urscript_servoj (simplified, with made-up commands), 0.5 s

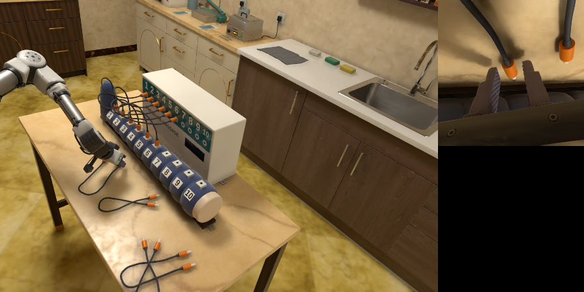R joints -47 94 117 128 -44 -81 -118, 691 -24 825, 50 25 -83, -43 90 1, 30. Torso joints 671. Base. Camera 281 -960 1687, 58 56 -59, 75 -64 13
servoj([-0.8168, 1.6404, 2.0370, 2.2416, -0.7659, -1.4221, -2.0584])
rq_move(186)
set_torso([0.671])
set_base([0.000, 0.000, 0.0000])

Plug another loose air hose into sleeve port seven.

servoj([-0.9530, 1.7067, 2.0047, 2.3979, -0.8160, -1.4616, -2.1130])
set_torso([0.669])
set_base([0.000, 0.000, 0.0002])
